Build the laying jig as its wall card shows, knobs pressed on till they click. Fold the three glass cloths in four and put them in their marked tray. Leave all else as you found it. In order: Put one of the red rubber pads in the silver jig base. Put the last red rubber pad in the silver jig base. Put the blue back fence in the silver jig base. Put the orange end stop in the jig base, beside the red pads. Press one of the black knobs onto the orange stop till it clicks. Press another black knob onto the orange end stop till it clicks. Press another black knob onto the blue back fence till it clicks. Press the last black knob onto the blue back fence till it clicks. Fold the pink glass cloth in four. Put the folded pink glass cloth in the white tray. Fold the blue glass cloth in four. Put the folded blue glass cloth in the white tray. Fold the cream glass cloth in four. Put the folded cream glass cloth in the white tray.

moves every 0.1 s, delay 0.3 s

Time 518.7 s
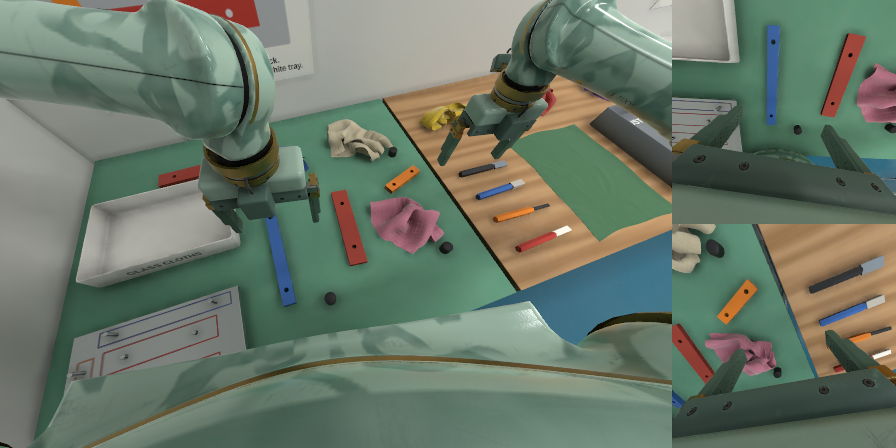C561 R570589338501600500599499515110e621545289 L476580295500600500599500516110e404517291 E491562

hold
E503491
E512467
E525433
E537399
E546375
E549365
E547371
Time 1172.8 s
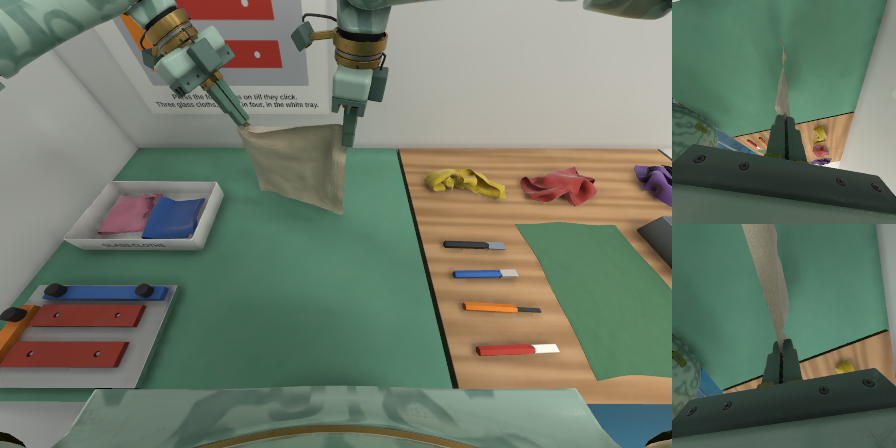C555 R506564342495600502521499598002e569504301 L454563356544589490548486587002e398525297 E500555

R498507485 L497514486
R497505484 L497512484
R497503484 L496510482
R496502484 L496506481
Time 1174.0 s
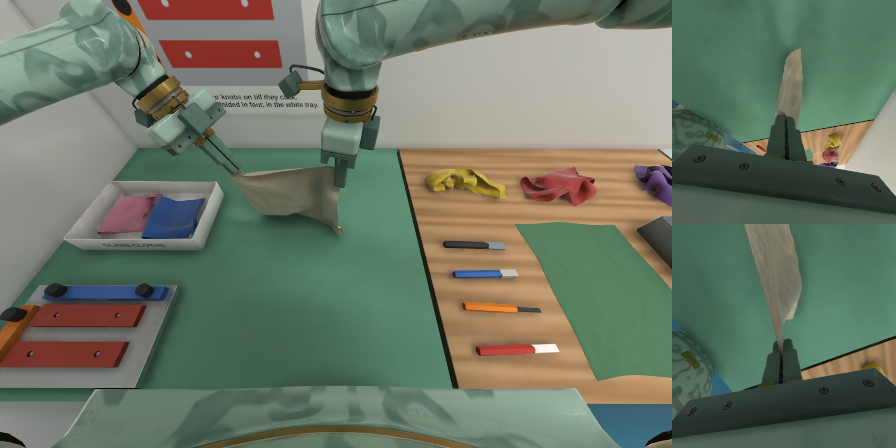C555 R502572324495600501521500598002e572502300 L450576336546588490547485587002e381532284 E500555

R500500498
L501499499
hold
hold
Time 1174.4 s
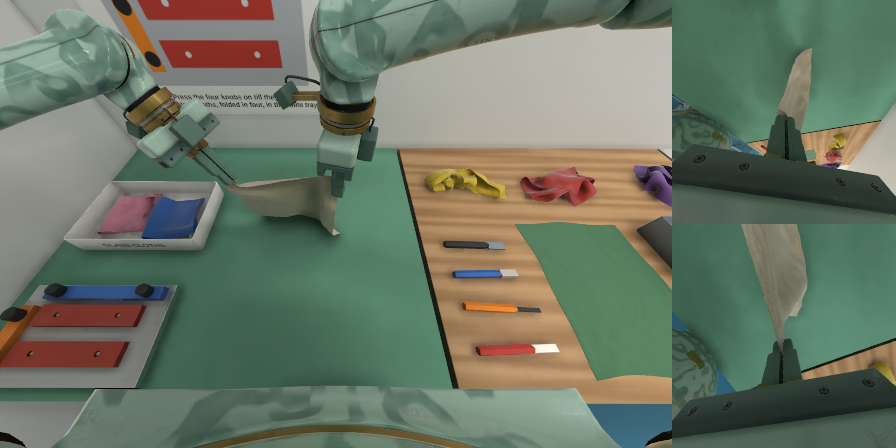C555 R501573320495600501521500598002e571502300 L449578331546588490547486587002e378533280 E500555

hold
hold
hold
hold
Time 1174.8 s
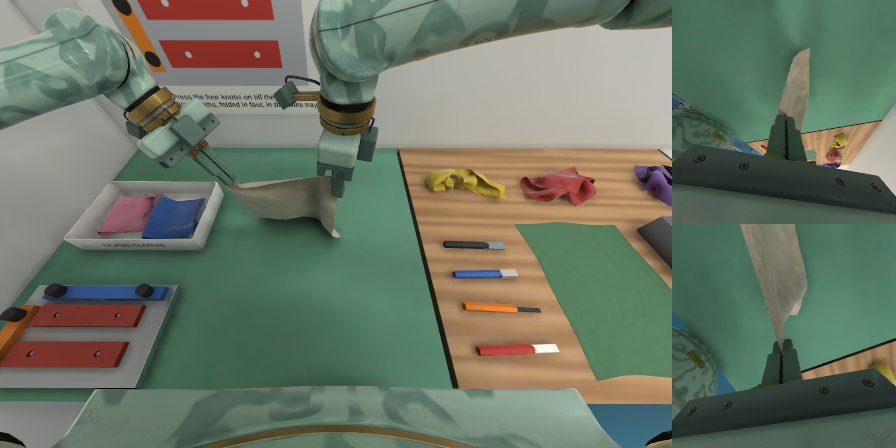C555 R501573320495600501521500598002e571502300 L449577331546588490547486587002e378533280 E500555

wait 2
R499501496 L499502497
R498503492 L497504493
R496506487 L495506489
R495508484e494496499 L495507486
R494509483e493496499 L495508485
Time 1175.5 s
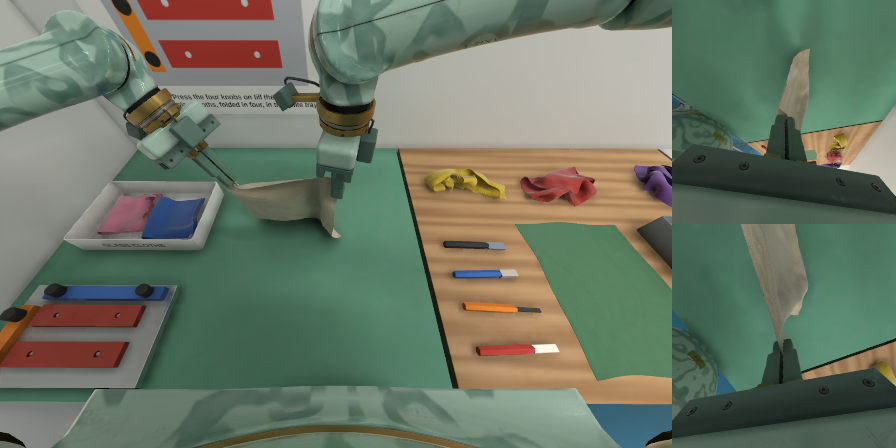C555 R501573319495600501521500598002e571502300 L449578330546588490547486587002e378533280 E500555

R494508482e495499500 L494509484
R495509483e495501501 L494509484
R495509484 L495509485
R495510484 L495509486
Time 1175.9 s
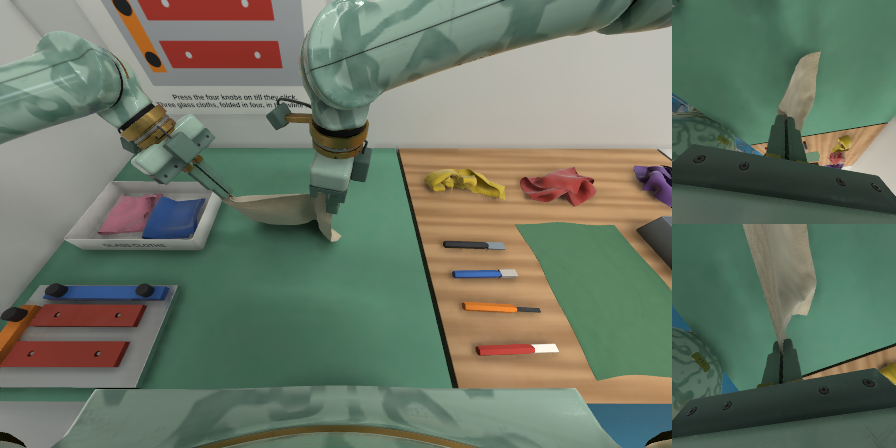C555 R499577313495600501521500598002e569501300 L447581325546588490547486587002e375535276 E500555

R495512484 L495511487
R496512486 L496512488
R497513487 L497513488
R497514487 L497514489
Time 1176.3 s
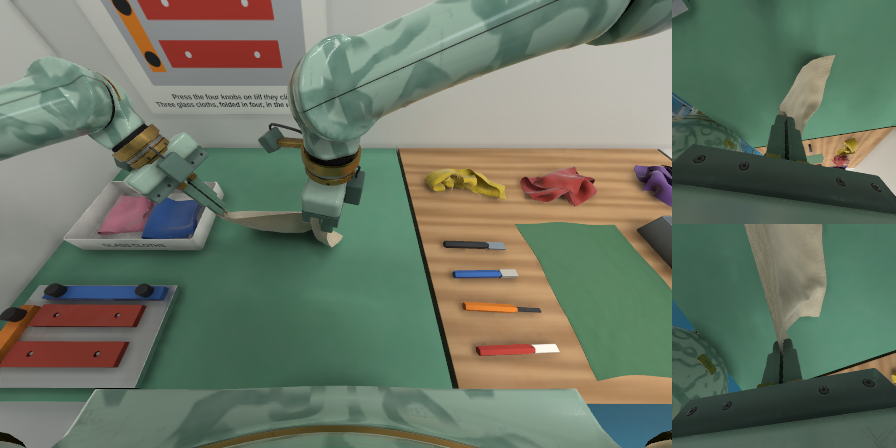C555 R496581306495600501521500598002e567501300 L444585319546588490547486587002e371536271 E500555

R497515487 L497514490
R497515488 L496515490
R497516488 L497514489
R497515488 L497514489
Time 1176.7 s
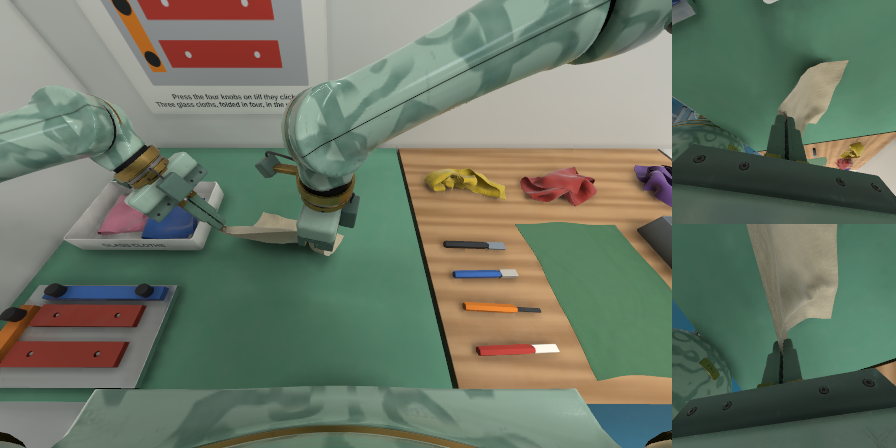C555 R495587301495600501521500598002e563502301 L443591314546588490547486587002e369538267 E500555

R497514488 L497514490
R498512490 L497512492
R498509493 L498508495
R499504496 L500504497
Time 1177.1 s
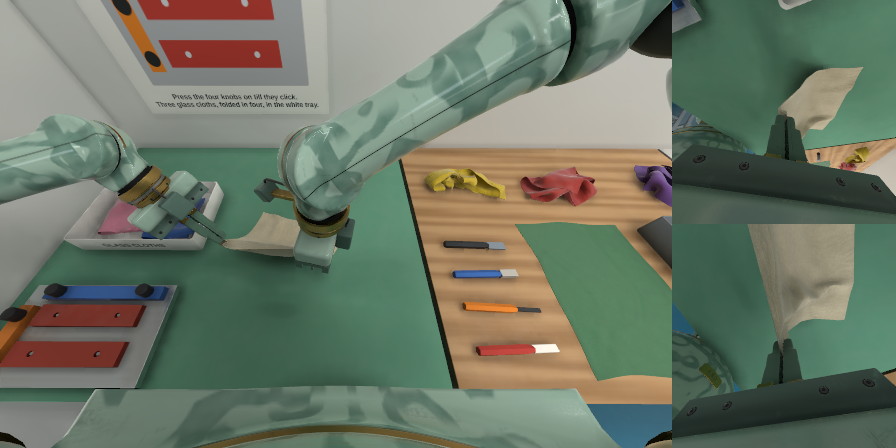C555 R493594296495600501521500598002e560505303 L442598310546588490547486587002e367540263 E500555

hold
L500499499
hold
hold
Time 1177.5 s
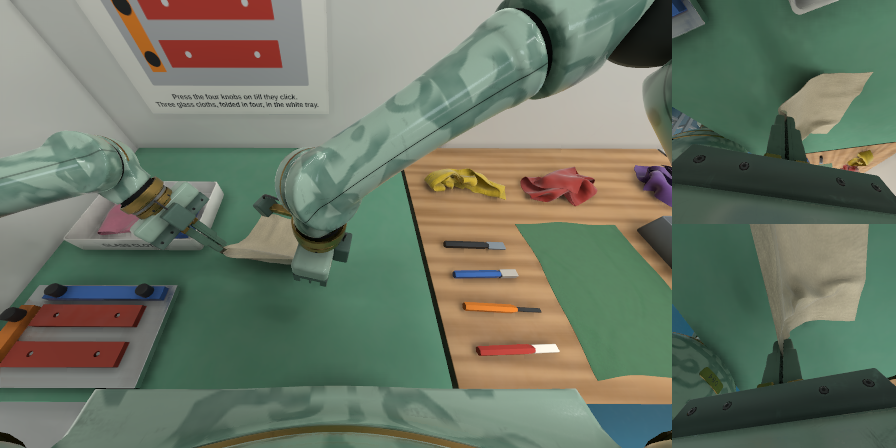C555 R493597293495600501521500598002e557507303 L441601308546588490547486587002e367541261 E500555

hold
R501500504498500500500 L501500503498498500500
R502501508496500501500 L502501507496495501500
R503502513494500502500 L504502512494493501500
R504502516493500502500 L504502514492492501500
R505502517492500502500 L504502515491491501500
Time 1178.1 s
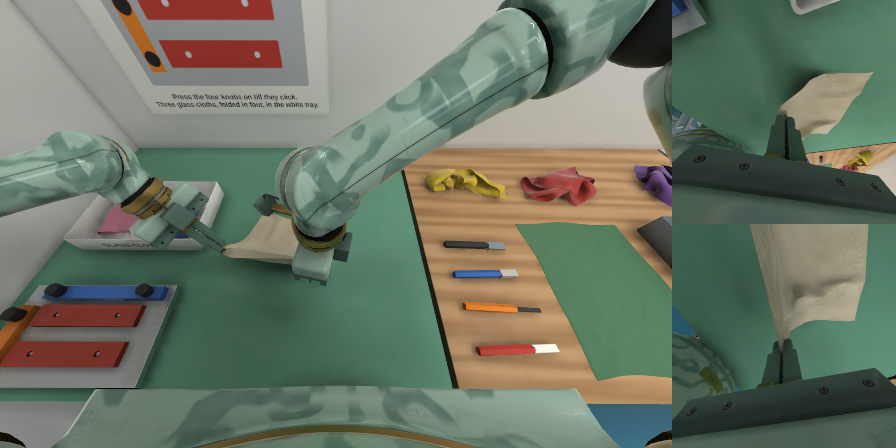C555 R493597294495600501521500598002e558507303 L441601308546588490547486587002e367541262 E500555

R505503517492500502500 L505502516491491501500
R505504517493500501500 L505503515491491502500
R505505517494500501500 L505504515491491502500
R505505517494500501500 L504504515491491502500
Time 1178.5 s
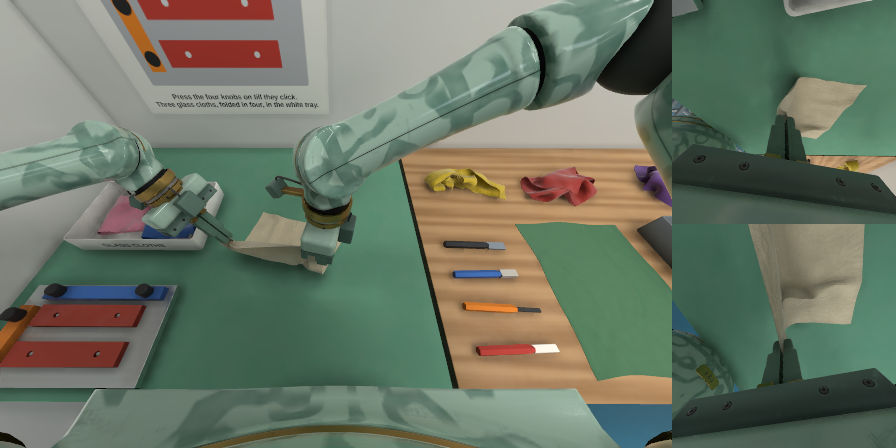C555 R494598299493599491521510597002e564513306 L442602313546588485538496593002e370542268 E500555

R504506517493500502500 L504504514491491501500
R504507516493500502500 L505505514491491501500
R504509514493500502500 L505507514490492502500
R505511513493500502500 L504508513490492503500
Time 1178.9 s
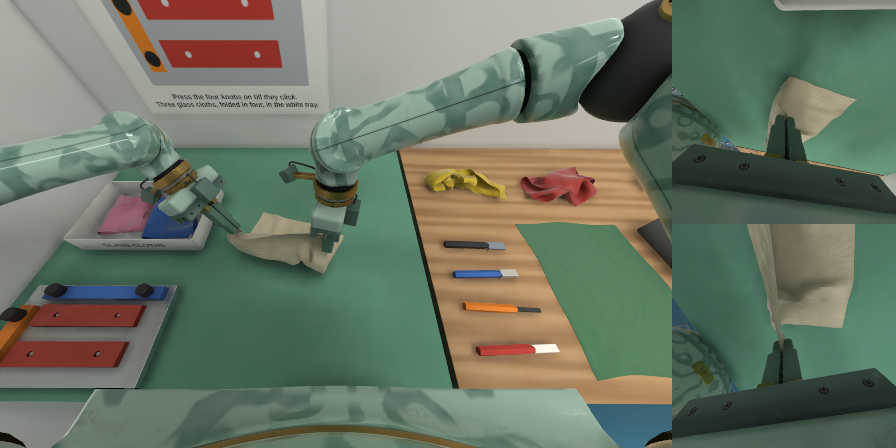C555 R496600308491598480521522595002e568520307 L445603320546586479523511597002e375543276 E500555

R505512513492500501500 L504509513490492503500
R504513512492500501500 L504510513491492503500
R503514511493500502500 L504511512491492503500
R503515509493500502500 L504511511490492503500
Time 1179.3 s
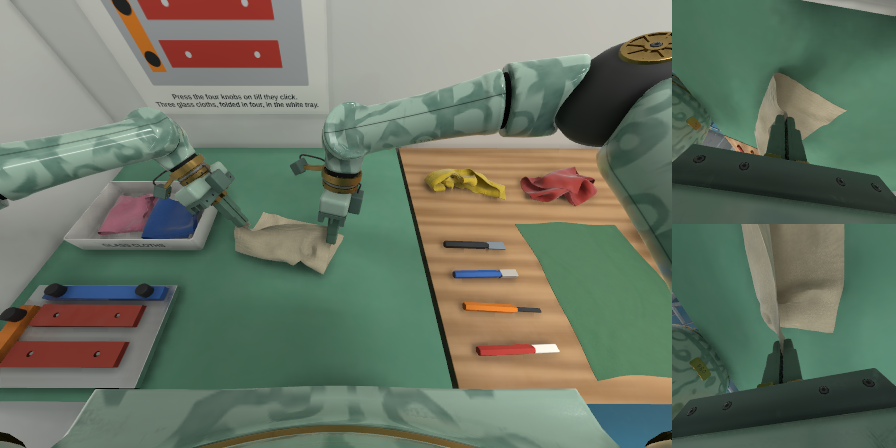C555 R498604314488594469520533592002e569528308 L446606326547584472511526596002e381544283 E500555

R503515508493500501500 L504512509490492504500
R502516507494500501500e494526499 L503514508490493504500
R502517506494500502500e495529498 L503514507491493503500
R503515505495500501500e495524498 L502511505492494503500
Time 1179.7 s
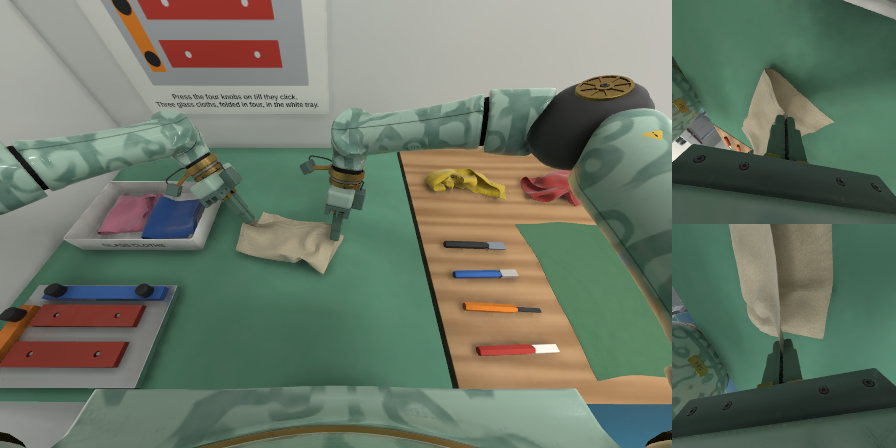C555 R500610319486590459519543588002e567536309 L448611331547581466499540592002e388546290 E500555

R502510503497500501500e495517499 L501508503495496503500
R500504501498500500500 L501503501497498501500
hold
R500500499 L500500499500500500500
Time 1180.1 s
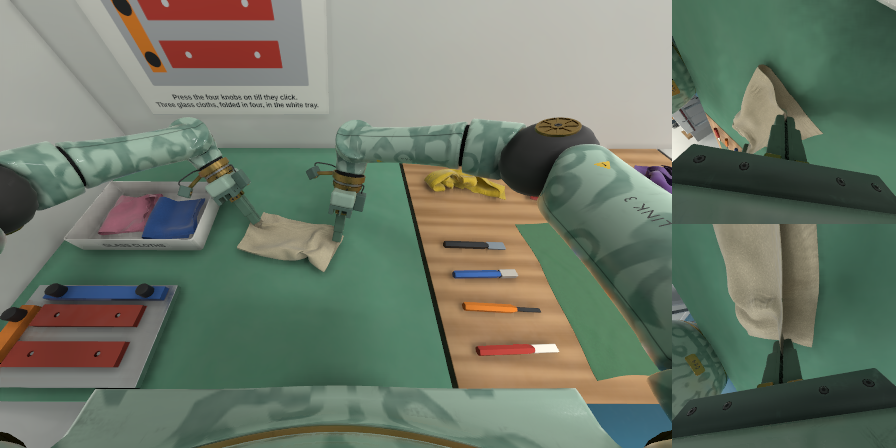C555 R501616321484586451518551584002e565547308 L449616334547579460489550586002e395549295 E500555

L500500500
hold
hold
hold
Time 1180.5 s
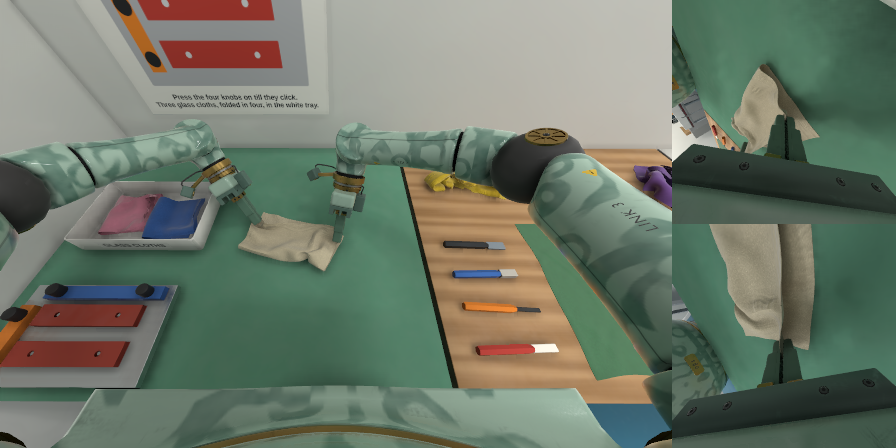C555 R501618322484585449518553583002e564549308 L449618335547578458486554583002e397550296 E500555

R500499500500500500520 L500499499500500500518
R500498500e502504499
R500497500e503506499 L500498500
Re502505499
hold
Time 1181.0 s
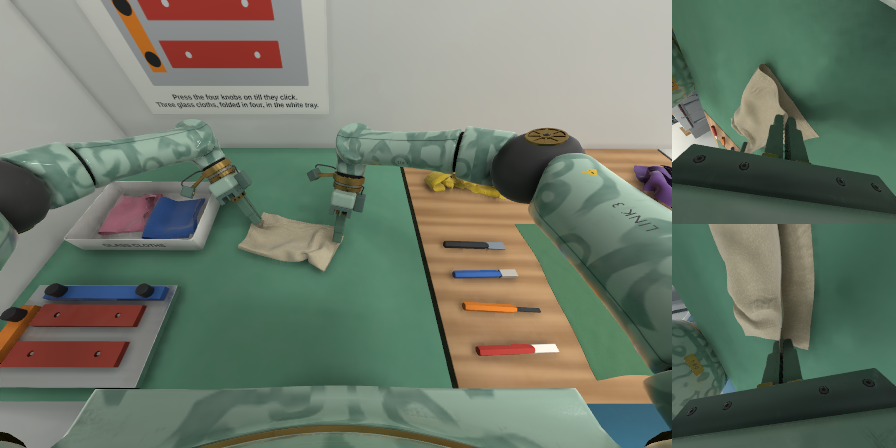C555 R501618322484585449518553583005e564549308 L449618335547578458486554583019e397550296 E500555

hold
R500499499
R500499499
hold
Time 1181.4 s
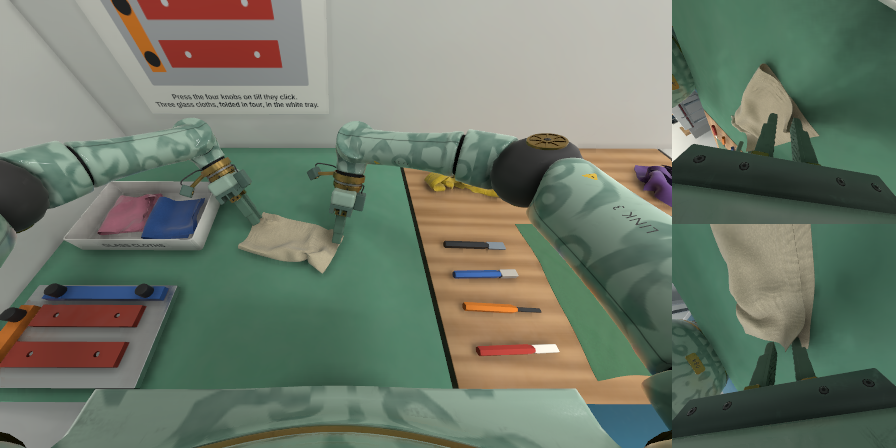C555 R501617322484585449518553583022e564551308 L449617335547578458486554583020e397549296 E500555

hold
R500497501 L501499503503502501500
R501494504 L502499508506505501500
R502492506 L503499513509508502500
R503490507 L503499516511510503500
R503489508 L503497516513511503500
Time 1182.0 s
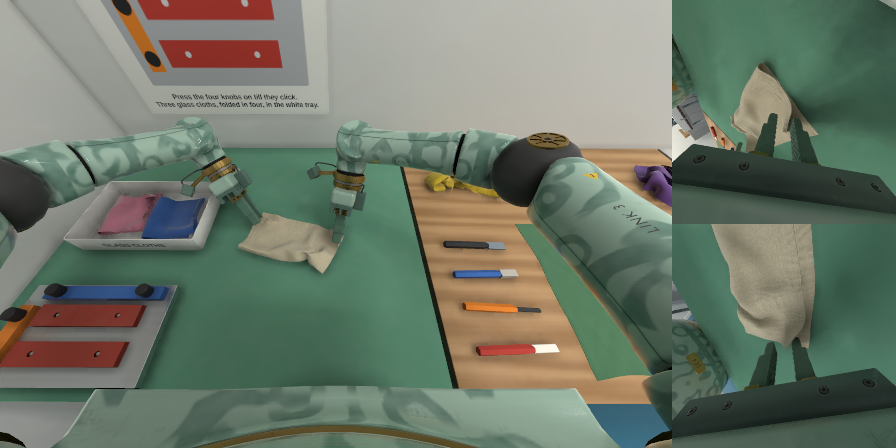C555 R501617323484585449518553583022e564551308 L450617336545579459487551585020e397549296 E500555

R502489508e499498500 L502496514513512503500
R502489507e499501500 L501495509512513502500
R502490506500501500500 L500493504510514502500
R501492504501503499500 L499491501510514502500
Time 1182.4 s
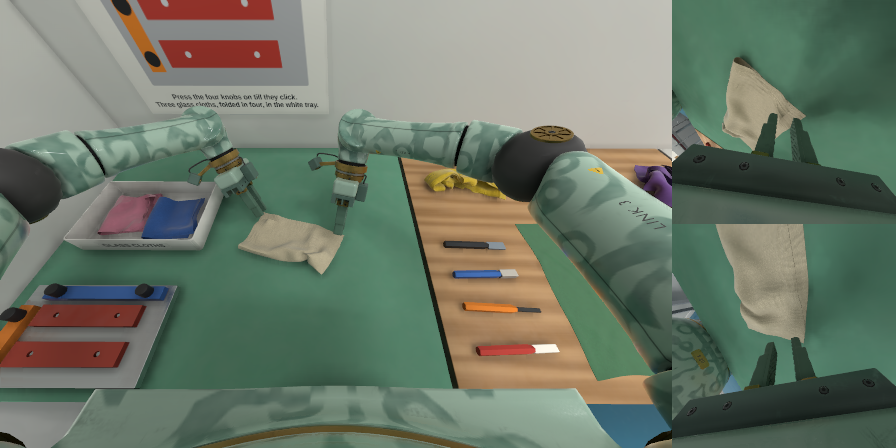C555 R502613326484585449518553583022e564549308 L451617343537587466499537593020e400548298 E500555

R500493501503506497500 L499491500510514501500
R499495499504508496500 L499491499509514501500
R499496497504509496500 L498490500509514501500
R499497496504509496500 L499490500510514501500
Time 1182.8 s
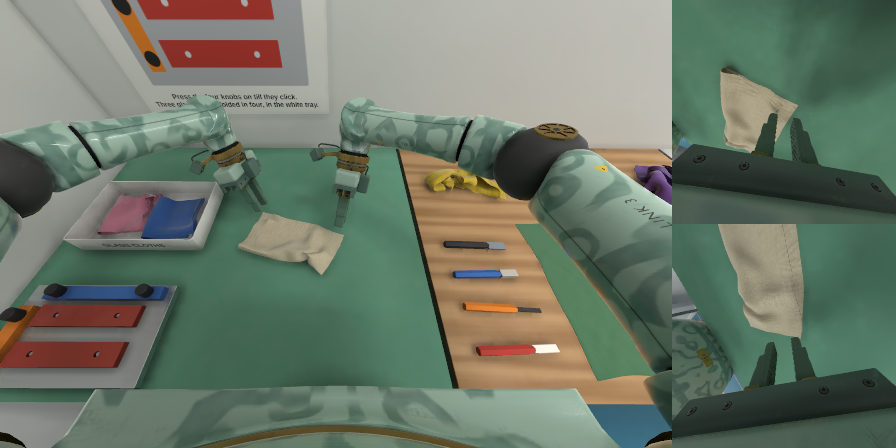C555 R502609328483585450521552583022e564548308 L451614344528592473517523596020e400545299 E500555

R499496496505509496500 L499490500510514501500
R498496496505509496500 L499491499509514501500
R498496496504509496500 L499492498508515501500
R498496496504508496500 L499494496506515502500
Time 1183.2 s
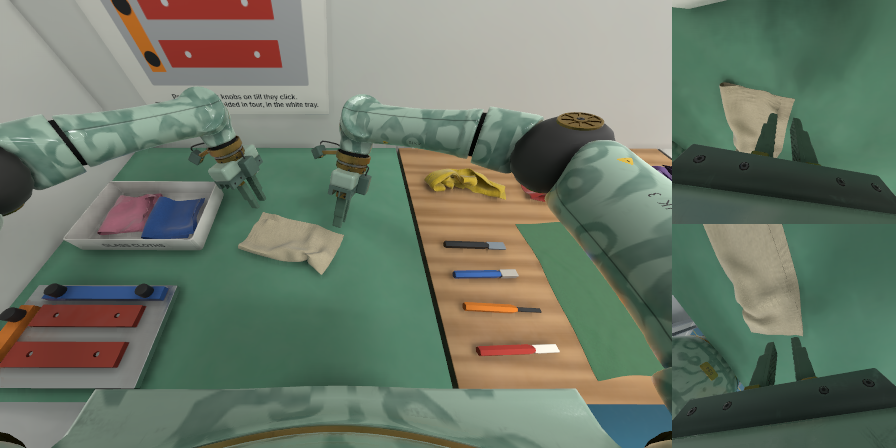C555 R502607327483589458535545582022e568545308 L450610345522596481537509593020e397543297 E500555

R498496496504509496500 L499495494504516502500
R499496496504509496500 L499496493503517501500
R499497496504509496500 L499497493503517501500
R499497496504509496500 L499498492503517501500
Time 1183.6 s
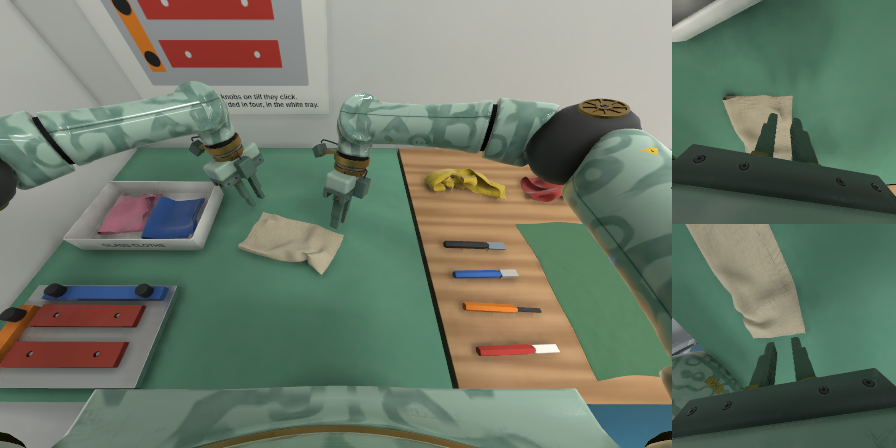C555 R501606326484593466547537580022e571541308 L450607344517598487556501583020e395541296 E500555

R499496496504509496500 L499497492503517501500
R499496495504509496500 L499497492503517501500
R499496496504509496500 L499497493503516502500
R499496496504509496500 L500497493503517502500
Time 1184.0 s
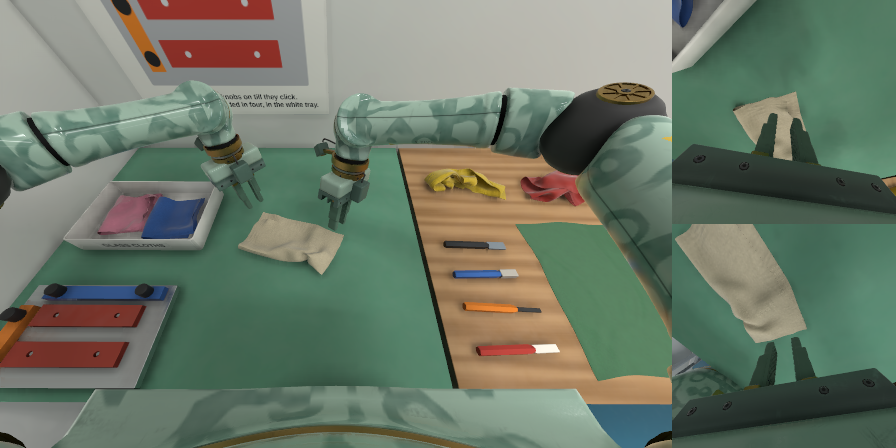C555 R501605324485596474560529574022e572537308 L449606341512599488575499566020e394541295 E500555

R499496496504508496500 L499497493504517501500
R498496495505508496500 L499497492503516501500
R498496495505509496500 L499497492503517501500
R499496496504509496500 L499497493503517501500
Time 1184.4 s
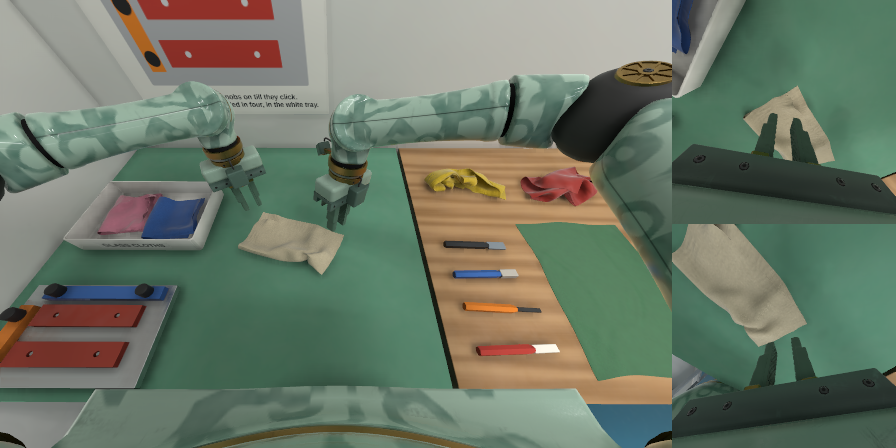C555 R500603323488598482571521567022e572532308 L449605338507599490589498545020e393541294 E500555

R500496496504509496500 L499498493503517501500
R499496496504509496500 L500497493503516502500
R499496495504509496500 L500497493503516502500
R500496496504509496500 L500497493503517501500
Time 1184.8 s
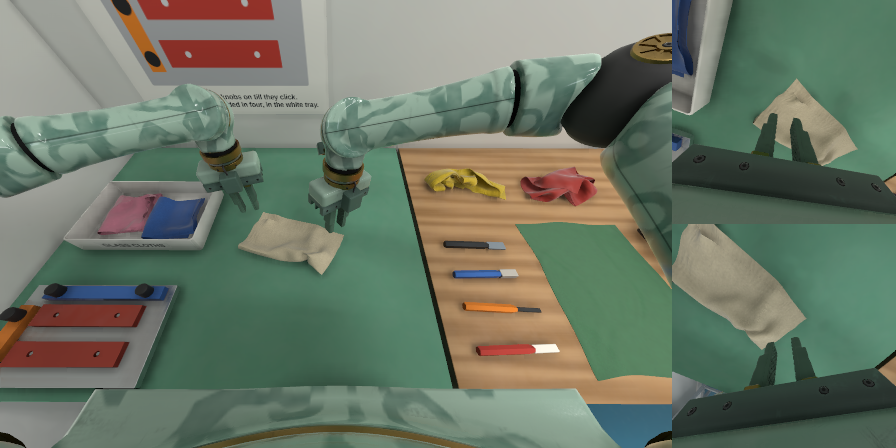C555 R500602321492599490580512558022e570527308 L448604335504600494598497522020e391541293 E500555

R500496496504508496500 L499498493503517501500
R499497496503507496500 L499498494503514501500
R499498497503505497500 L500498495502509501500
L500498498501505500500
